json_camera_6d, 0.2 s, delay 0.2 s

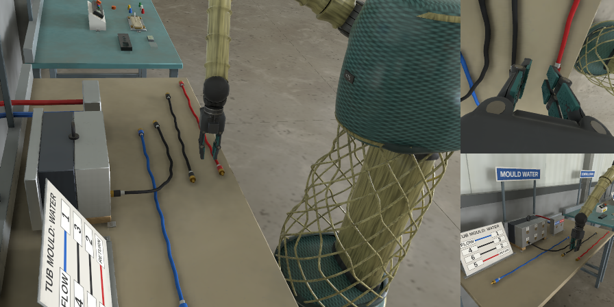R -75 -7 1541, -13 87 48, 98 4 19, 32. Camera 925, 12 -83 -54
{"arm": {"position": [-0.075, -0.007, 1.541], "rotation": [-0.150, -0.492, 0.858, 0.980, 0.039, 0.193], "gripper": 0.032}}

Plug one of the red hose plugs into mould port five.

{"arm": {"position": [-0.048, -0.002, 1.584], "rotation": [-0.309, -0.483, 0.819, 0.945, -0.054, 0.324], "gripper": 0.032}}
